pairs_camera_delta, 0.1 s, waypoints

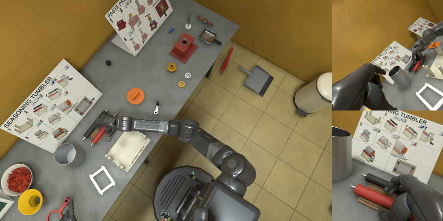R -346 103 1219, -31 46 83, -81 -59 3, 42, tips 15 18 124, 24 75 125, 6 75 125, -10 40 67, -22 39 59. L -362 417 903, -17 -15 97, 34 92 20, 72, tips 15 12 123, 15 -105 124, 6 -44 75, -10 -40 66, -21 -39 60. Base. Camera 1225, -1 -29 -96

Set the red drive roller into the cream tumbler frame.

R: position x=+0 y=+1 z=+4 rotation rx=+0.0 ry=+0.0 rz=+0.1 grip=-1 thumb thumb_x=+0 thumb_y=+0 thumb_z=+0 index index_x=+0 index_y=-1 index_z=+0 middle middle_x=+0 middle_y=+0 middle_z=+0 ring ring_x=+0 ring_y=+0 ring_z=-1 little little_x=+0 little_y=+1 little_z=+0 | L: position x=+0 y=+0 z=+0 rotation rx=+0.0 ry=-0.1 rz=+0.1 grip=-1 thumb thumb_x=+0 thumb_y=+0 thumb_z=+0 index index_x=+0 index_y=+0 index_z=+1 middle middle_x=+0 middle_y=+0 middle_z=+0 ring ring_x=+0 ring_y=+0 ring_z=+0 little little_x=+1 little_y=+0 little_z=+0 | base forward=+0 left=+0 turn_left=+0.0
